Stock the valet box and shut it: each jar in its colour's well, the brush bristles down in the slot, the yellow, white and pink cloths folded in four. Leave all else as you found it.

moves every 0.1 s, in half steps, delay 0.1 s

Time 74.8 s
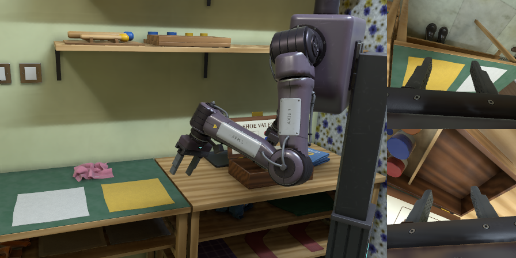C515 R585627637473593524458511410060e681548607 L494609533460591506425471441060e564575466

R413494426504458496500 L486518515487550502500e449488485
R413494426503458497500 L483518515486550500500e442484486
R416496426503458497500 L483518515486548500500e439480486
R414498427503458497500 L483518515486548500500e440480488
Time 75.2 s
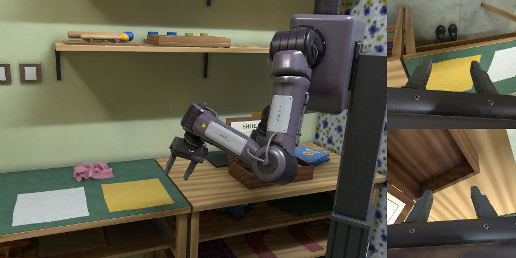C515 R568627624470594519485515402060e669558614 L490613536462592511410466472060e553572462

R414498427504458496500 L486518515489548500500e446480490
R416494426504458496500 L485516516489550500500e450480494
R416494426503458497500 L485516516486550500500e446476496
R416496426503458497500 L486518515486548500500e448476503
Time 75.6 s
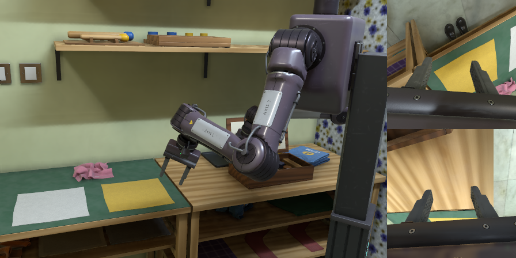C515 R546626606468594511522518404060e650570613 L486618540467593515408465515060e541568460

R416496429504458496500 L486518515487548502500
R416496429504458496500 L486518515487548502500
R420496430503460497500 L486516515487546502500
R433496440503466497500 L490512513489538500500
